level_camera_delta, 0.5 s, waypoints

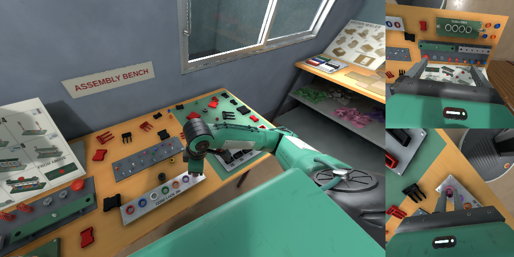R 14 521 262, 0 100 -1, -9 -1 -100, 18. L -503 283 55, 1 100 -1, -91 0 -42, 110. Base. Camera 569, 0 74 68, 100 0 0

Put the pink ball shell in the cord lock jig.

R501501501500500500498 L500500500 B500500500
